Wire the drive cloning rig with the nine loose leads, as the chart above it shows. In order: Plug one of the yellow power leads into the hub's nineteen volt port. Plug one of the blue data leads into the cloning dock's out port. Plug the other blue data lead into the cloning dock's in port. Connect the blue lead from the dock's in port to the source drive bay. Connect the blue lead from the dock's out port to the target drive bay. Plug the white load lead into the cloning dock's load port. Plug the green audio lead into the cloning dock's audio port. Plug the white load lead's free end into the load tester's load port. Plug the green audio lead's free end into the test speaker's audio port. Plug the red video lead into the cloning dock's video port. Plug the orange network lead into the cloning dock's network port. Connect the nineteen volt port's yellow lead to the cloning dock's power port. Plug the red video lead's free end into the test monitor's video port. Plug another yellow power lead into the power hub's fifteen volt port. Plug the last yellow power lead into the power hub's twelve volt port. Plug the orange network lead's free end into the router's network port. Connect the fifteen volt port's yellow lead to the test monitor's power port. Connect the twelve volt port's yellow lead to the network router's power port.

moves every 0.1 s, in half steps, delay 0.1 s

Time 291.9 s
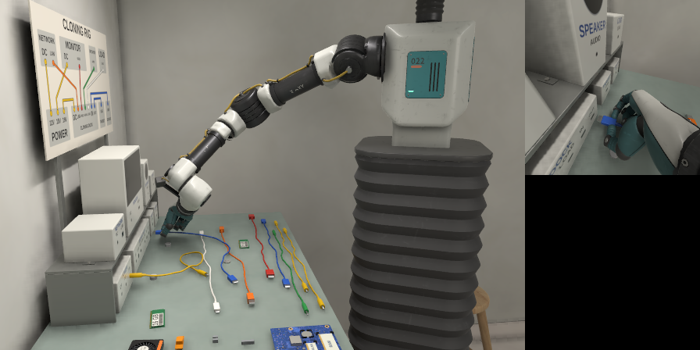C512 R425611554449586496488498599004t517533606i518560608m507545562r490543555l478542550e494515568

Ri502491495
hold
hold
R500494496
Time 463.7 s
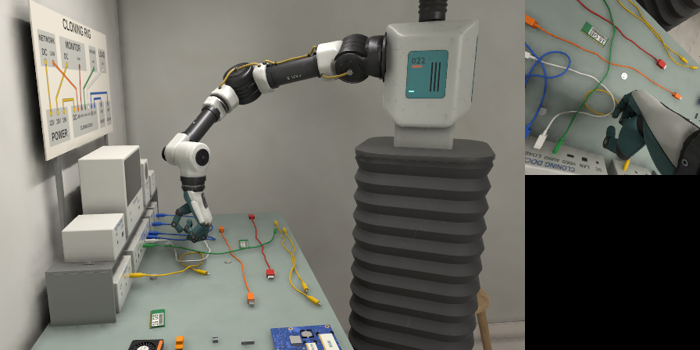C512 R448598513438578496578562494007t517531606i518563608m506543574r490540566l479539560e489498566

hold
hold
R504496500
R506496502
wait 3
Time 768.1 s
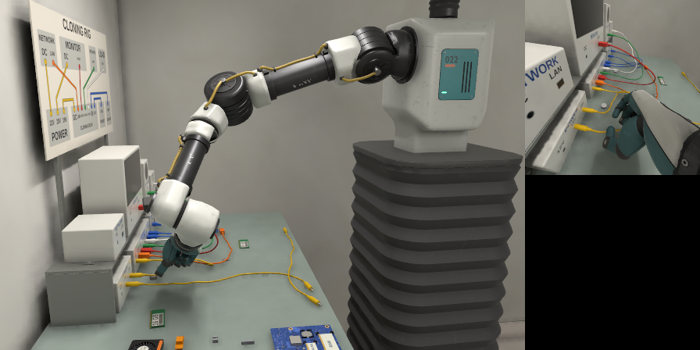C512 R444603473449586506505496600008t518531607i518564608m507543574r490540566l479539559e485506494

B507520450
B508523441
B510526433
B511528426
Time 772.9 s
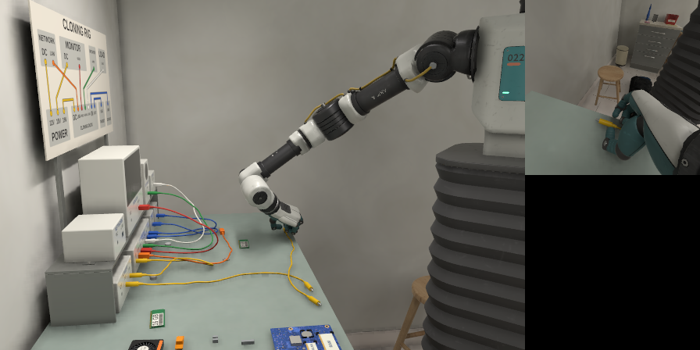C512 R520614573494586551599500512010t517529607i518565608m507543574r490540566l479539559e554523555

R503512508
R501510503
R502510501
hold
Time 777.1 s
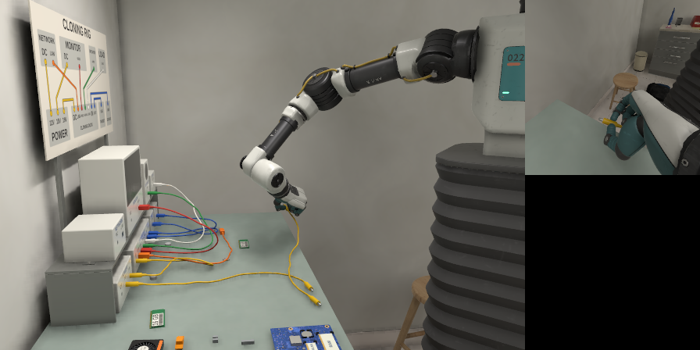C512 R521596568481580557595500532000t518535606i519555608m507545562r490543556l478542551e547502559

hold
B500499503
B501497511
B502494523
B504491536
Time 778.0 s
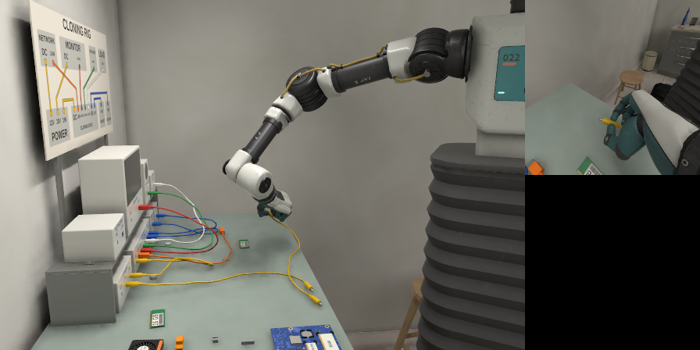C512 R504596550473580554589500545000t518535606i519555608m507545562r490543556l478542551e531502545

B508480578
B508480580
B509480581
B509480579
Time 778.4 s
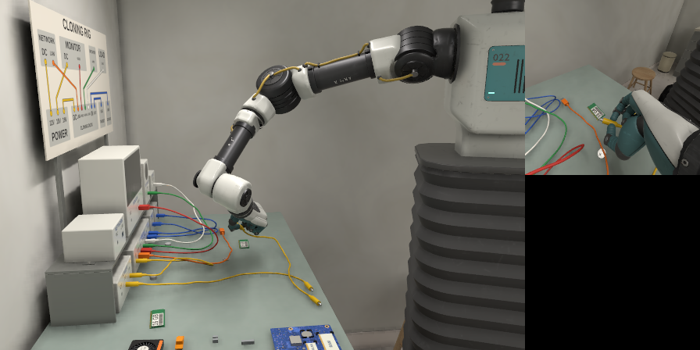C512 R484596519462580546577500563000t518535606i519555608m507545562r490543556l478542551e512501520

B508481573
B507483567
B506485560
B505487549
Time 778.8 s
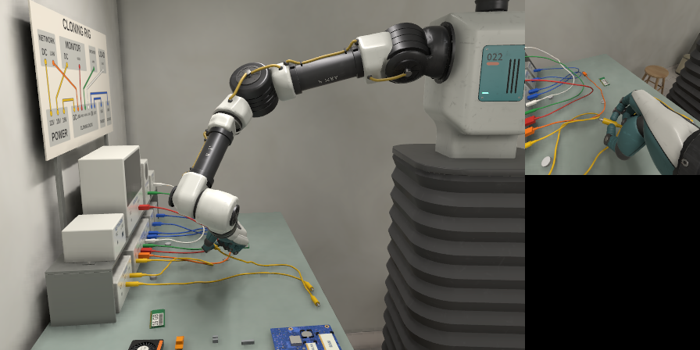C512 R472596484453580537562500579000t518535606i519555608m507545562r490543556l478542551e498501491

B504490538
B503494526
B501497513
hold
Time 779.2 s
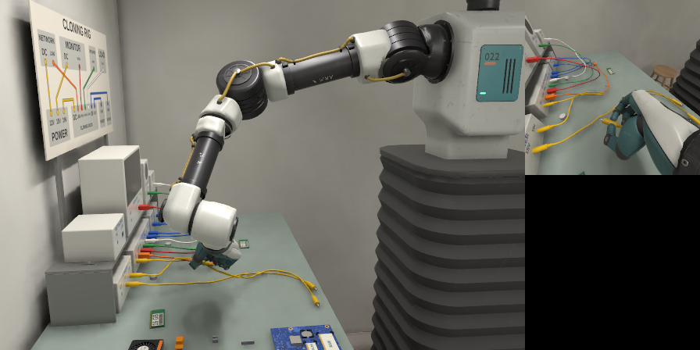C512 R468596464449580531552500585000t518535606i519555608m507545562r490543556l478542551e494501475

hold
hold
hold
hold
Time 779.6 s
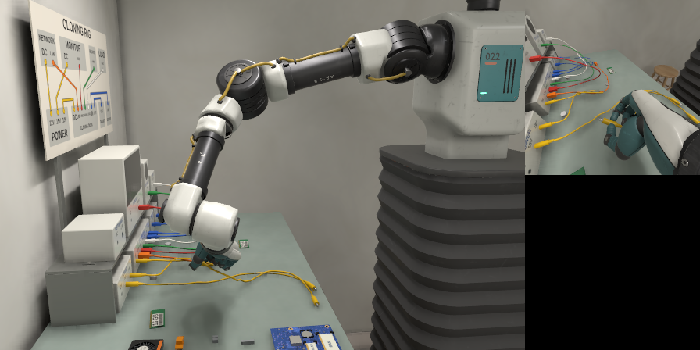C512 R468596464448580531552500586000t518535606i519555608m507545562r490543556l478542551e494501474

hold
hold
hold
R496498500501492498500
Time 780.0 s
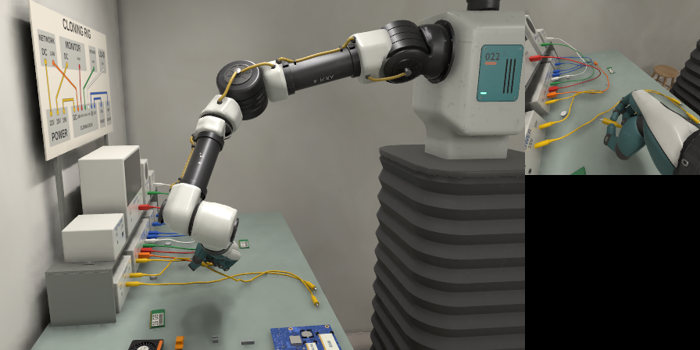C512 R468596464448580531552500586000t518535606i519555608m507545562r490543556l478542551e494501474

R487502499499482497500
R477508497500472496500
R469510496501464494500
R464514498501458492500
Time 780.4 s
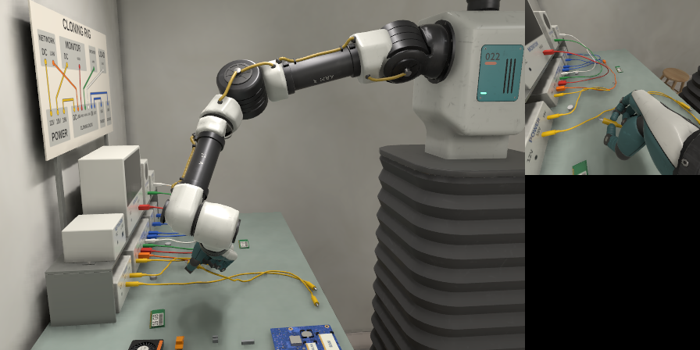C512 R465598463447581524540499592000t518535606i519555608m507545562r490543556l478542551e494501474

R460516496501452492500
R460516496503452493500
R459516495503454493500t500505498i501495497
R456518496503460493500t500506497i501494496
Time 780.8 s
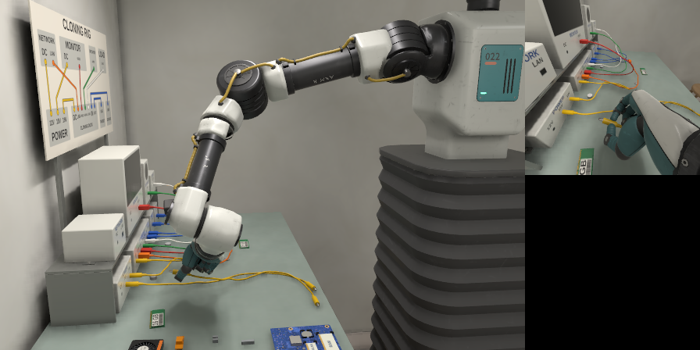C512 R457602462446584509510496599000t518535606i519555608m507545562r490543556l478542551e494501475

R452518495502466494500t500507496i501493495
R451518492501478494500t501508496i502492495
R451518492500488496500t501510495i502491494
R453518493500494496500i502490494
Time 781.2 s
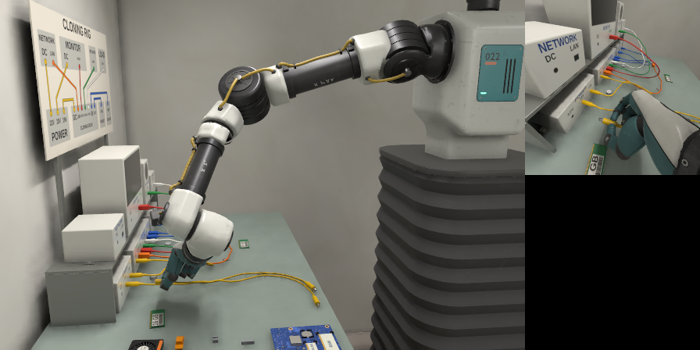C512 R447606460450586499490495599000t518535606i520555608m507545562r490543556l478542551e494504477

R455518494502498496500
R461516494502500496500
R469512496
R484506497
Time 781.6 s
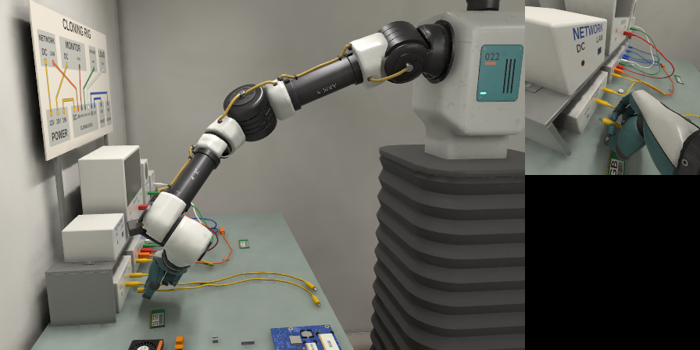C512 R438611459453588499488494599000t518535606i519555608m507545562r490543556l478542551e497513478

Rt501509496i502491495
Rt501505498i501494497
R503494499t500504498i500495497
hold
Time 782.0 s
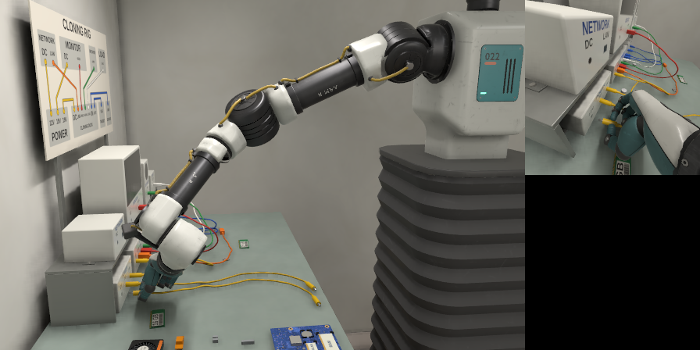C512 R436612459452588499488495599000t518534606i520555608m507545562r490543556l478542551e498516477

hold
hold
R501496498
R498496499500502500500
R496498500499504497500
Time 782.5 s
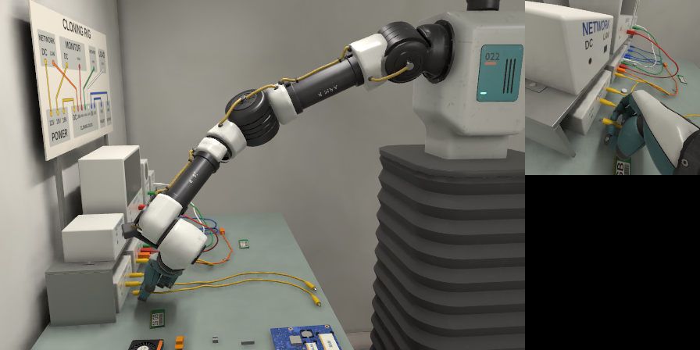C512 R436612459452588499488495599000t518534606i519555608m507545562r490543556l478542551e498516477

R493498501
R494498499500504500500
R494498499
R494498499500504500500
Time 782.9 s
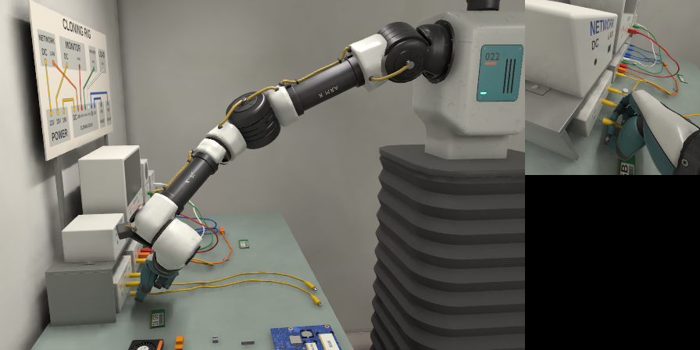C512 R434612459453588500491495599000t518534606i519555608m507545562r490543556l478542551e499517476

R494496499
R494496498
R493494497
R494494498
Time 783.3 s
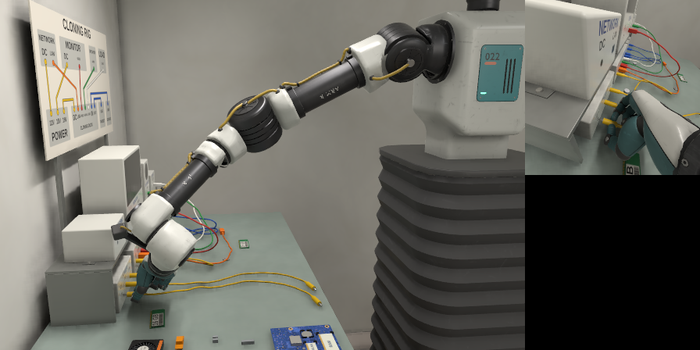C512 R433612459453588501492495600000t518534606i519555608m507545562r490543556l478542551e500519474

R496494498501500503500
Rt502506498i501494497
Rt502507497i501493496
Rt502508496
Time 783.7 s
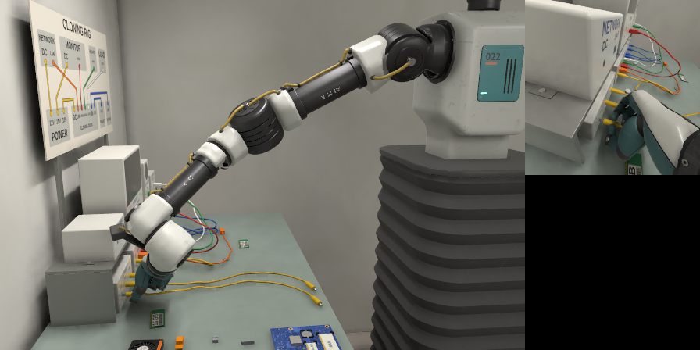C512 R432612459453588501493495600000t517535606i519555608m507545562r490543556l478542551e500520474

Rt502509495i502491494
R498494499499500506500t502510495i502490494
R498492499500500511500
R498492499498500514500t503510495
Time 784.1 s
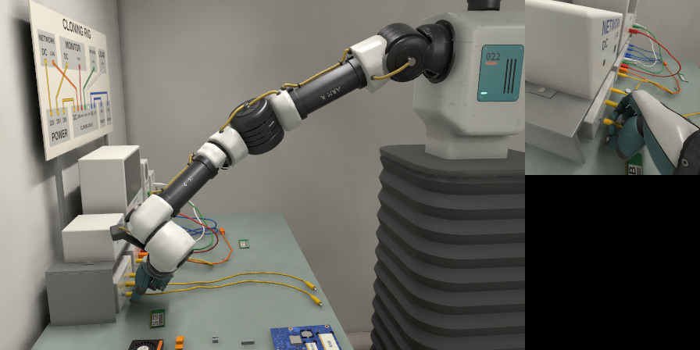C512 R432613459452588501493495600000t517535606i519555608m507545562r490543556l478542551e500520474

R497492497498500514500
R497492497500498515500
R497492497500498515500t502511495i502489494
hold
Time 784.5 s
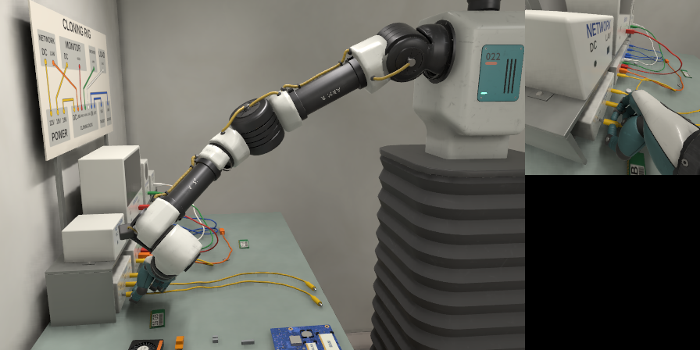C512 R432612459444583500493495600000t517535606i519555608m507545562r490543556l478542551e501521475

hold
R499492497
hold
hold
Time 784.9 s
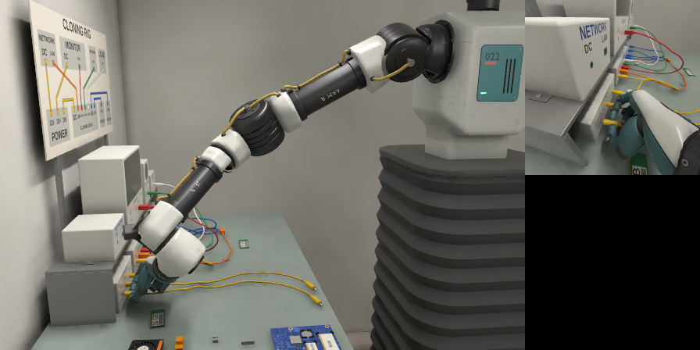C512 R431612459441581500493495600000t517535606i522555609m507545562r490543556l478542551e501521475

hold
R500494496500502500500t503515492i500485490m500500501r500500501l500500501
R496492494499506502500t504522485i501479483
R496492494501510503500t505525483i503477480
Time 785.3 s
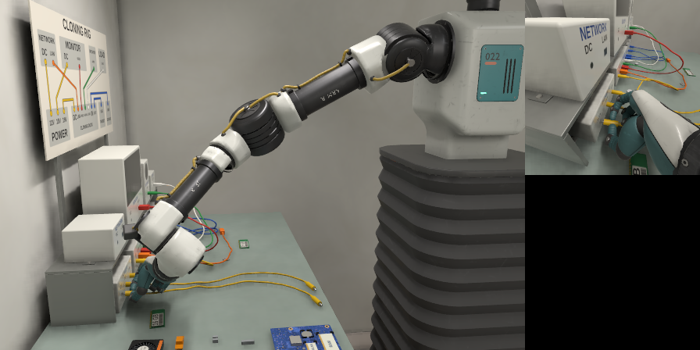C512 R431612459441581500493495600000t516535606i521555609m507545562r490543556l478542551e501521475

R496492494502512501500i506476480l501500500
R494492493502512501500r500500499
R492492494500510500500
R491492496499506502500m500500499
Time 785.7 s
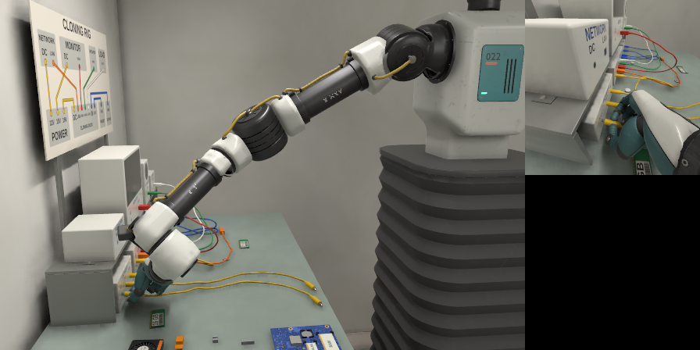C512 R431612458441581505500495600000t516536606i518555609m507545563r490543557l478542551e502524471

R488492497
R486492496
R484490497
R484490497502500501500
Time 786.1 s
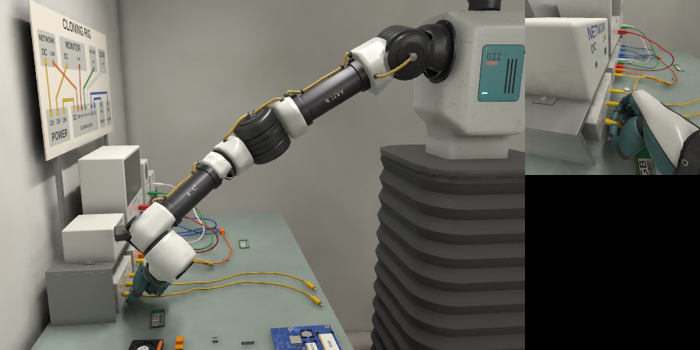C512 R430612458441581506504495600000t515536606i518556609m507545562r490543556l478542551e503525469

R482490497
R482490497
hold
hold
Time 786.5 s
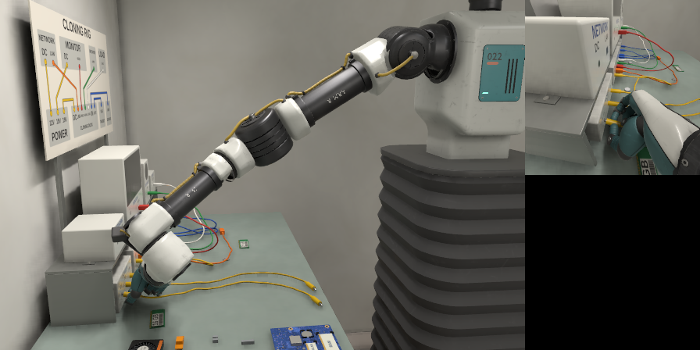C512 R430612458442581507504494600000t514537605i518556609m507545562r490543556l478542551e504526467

R483490499500490500500
R482492501499484497500
R483492504499486497500
hold
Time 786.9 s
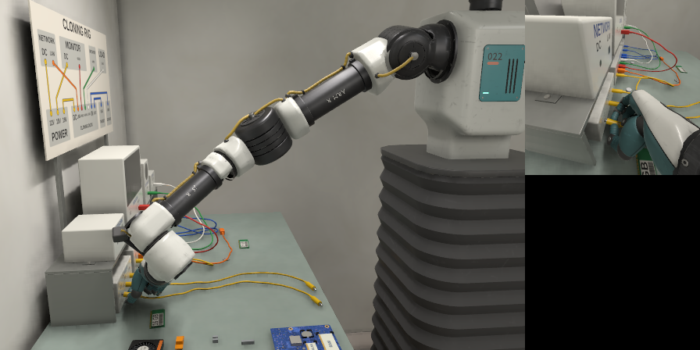C512 R429612458442582504500495600000t513537605i518556609m507545562r490543556l478542551e503525469

R482488501
R483484499
R482484497
R483484495
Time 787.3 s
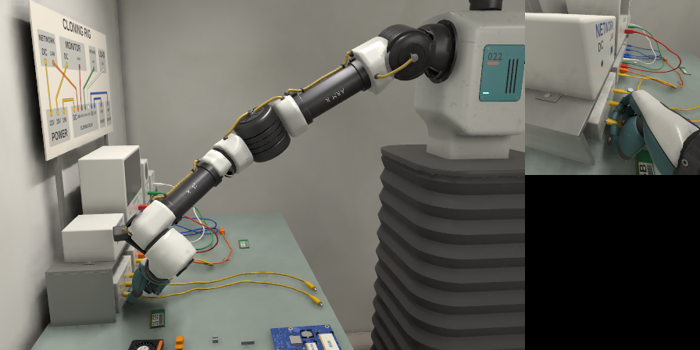C512 R429612458443582502497495600000t513537605i518556609m507545562r490543556l478542551e502524470

R483488493
R483490493
R485492496
R484492497
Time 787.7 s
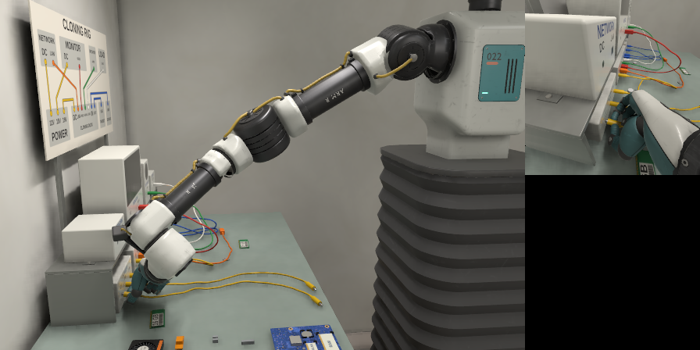C512 R429612458443582503498495600000t512537605i518556609m507545562r490543556l478542551e503524470

R484490497
R484488497
hold
hold
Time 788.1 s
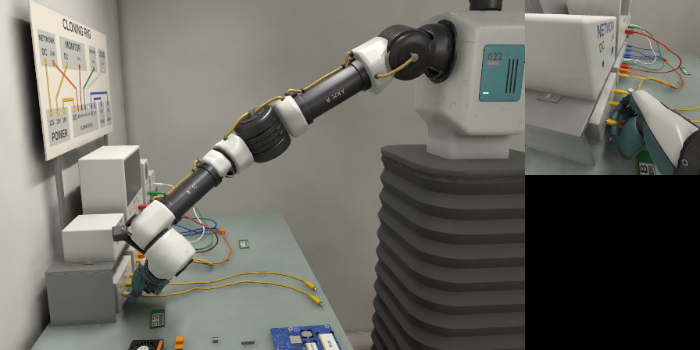C512 R429612458443582503497495600000t512537605i518556609m507545562r490543556l478542551e503524470

R491488496t508522486i505477482
R497488497t508519488i505479484
R501488498t508518490i505480486
R507488499t507516491i504481487
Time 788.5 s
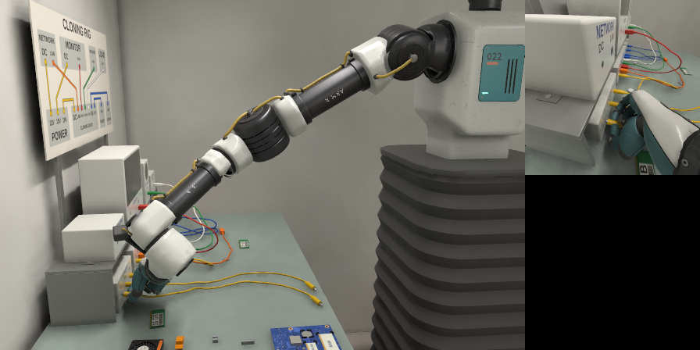C512 R429612458443582502497495600000t512537605i519556609m507545562r490543556l478542551e502524471

R512488498i504482488
R516490498t506515491i504483488
Ri504484489
Rt504515491
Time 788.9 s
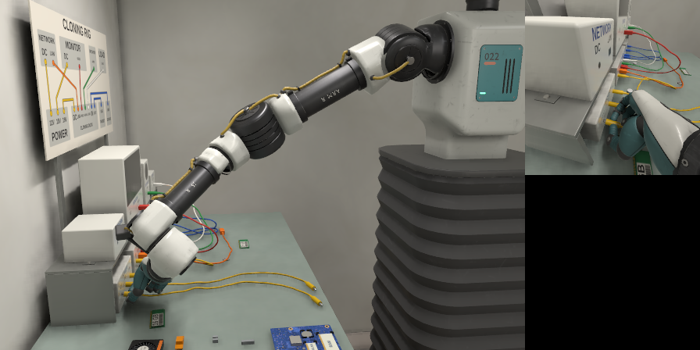C512 R430612458443582502497495600000t515536606i519555609m507545562r490543556l478542551e501522473

R504492500
Rt503513493i503487491
Rt502508496i502491494l500500499
Rt502507497i502492495
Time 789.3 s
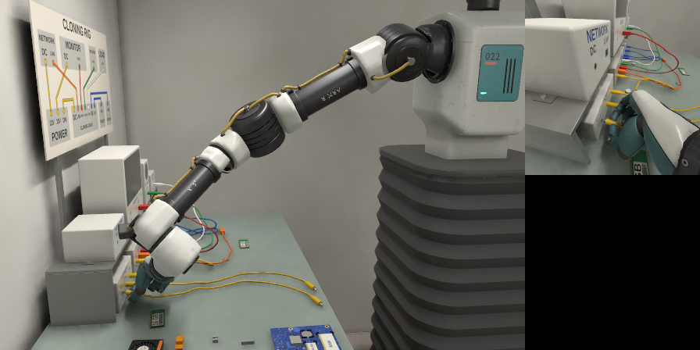C512 R431611458442582502497495600000t515536606i518555609m507545562r490543556l478542551e501521473

R511494500500498500500t502506497i502493496
R525494502499494497500
R541492507498488495500i500494496
R554492510496484494500t501506497
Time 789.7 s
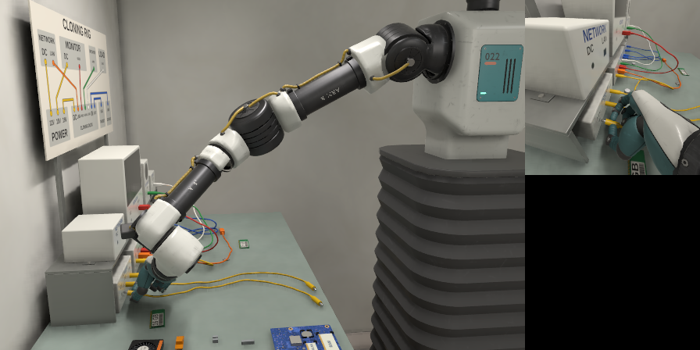C512 R433611458443582501495495600000t515535606i520555609m507545562r490543556l478542550e500520475

R559494510496484494500
R553500509498486495500t502507497i502493496
R543504506498488495500t502508496i502492495
R536508507500488496500t501507497i501493496
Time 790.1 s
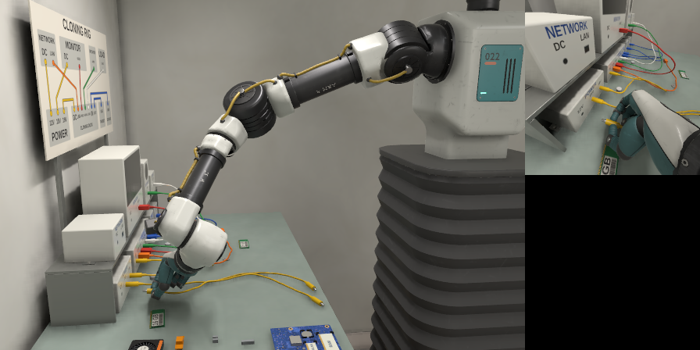C512 R443611460446584493485498599000t515535606i519555609m507545562r490543556l478542550e497511480

R533508505499488497500t501505498i500495497
R530510506499488497500m500500501l500500501
R530510506499488497500
R528510506499490497500r500500501
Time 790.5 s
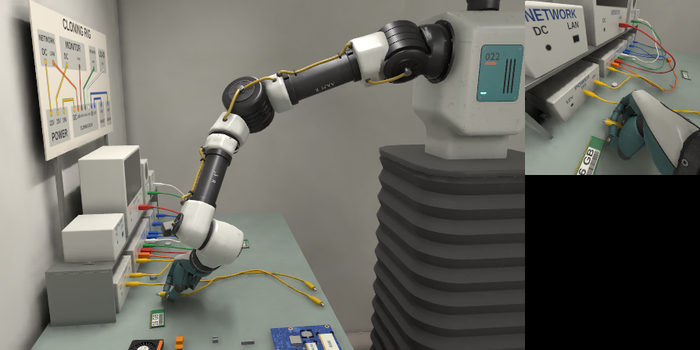C512 R449614461449585488476499597000t515535606i519555609m507545562r490543556l478542550e496509482

R523506503501492498500
hold
R504498500500498500500
hold
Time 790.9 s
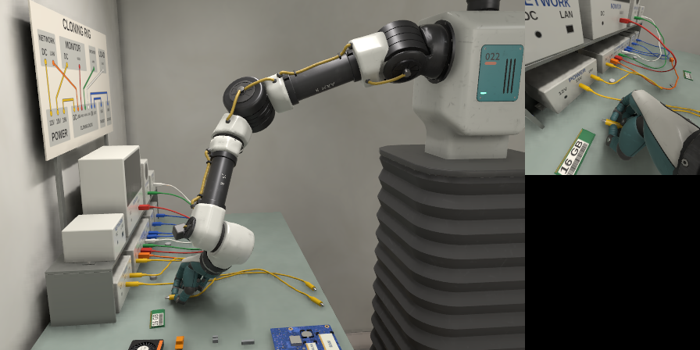C512 R453616462451586486471499596000t515535606i519555609m507545563r490543557l478542551e497510484

hold
R503496499
R503500499
R503504499
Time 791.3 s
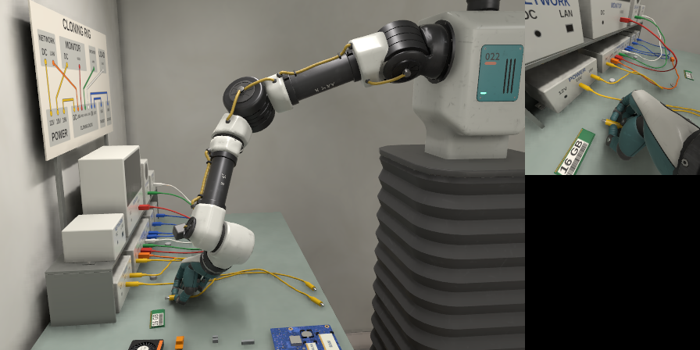C512 R453616462451586485471500596000t515535606i519555609m507545563r490543557l478542551e497509484

R503506499
R501506498
R501506498
R503506499
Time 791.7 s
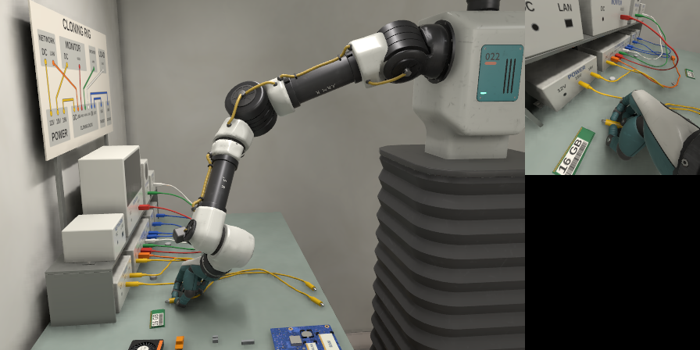C512 R453618462451586485471500596000t515535606i519555609m507545563r490543557l478542551e498512485

R503496499t503506498i501493496
Rr500500499
hold
hold
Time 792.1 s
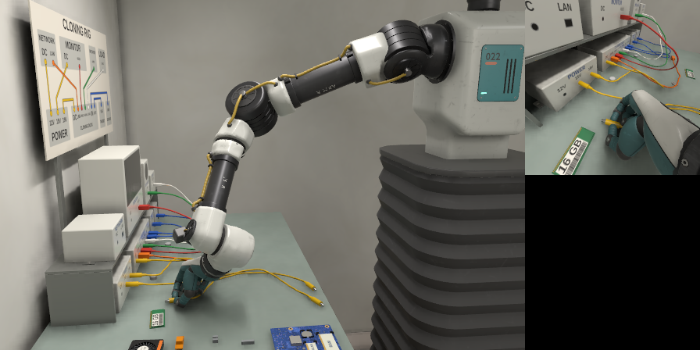C512 R453618462451586485471500596000t516535606i519555609m507545563r490543556l478542551e498512485

hold
hold
Ri501494497
Rt502501499i500500498m500499504r500500503l500499501
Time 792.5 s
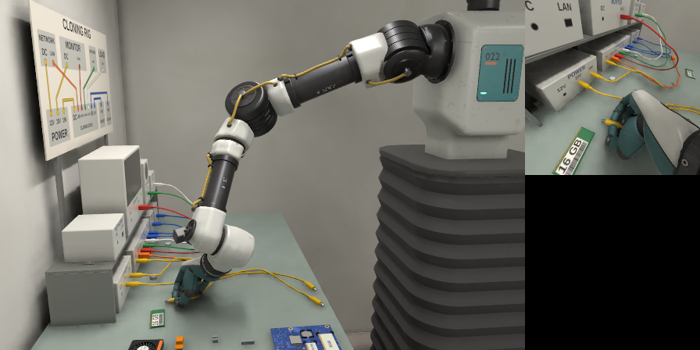C512 R453618462451586485471500596000t516535606i519555609m507545563r490543556l478542551e498512485

Rt502496501i499507499m500499509r500497505l501498504
Rt502494500i499509499m499499509r500497509l501498505
Rt501494501i499509500
Rt500497500i499504500m500500502
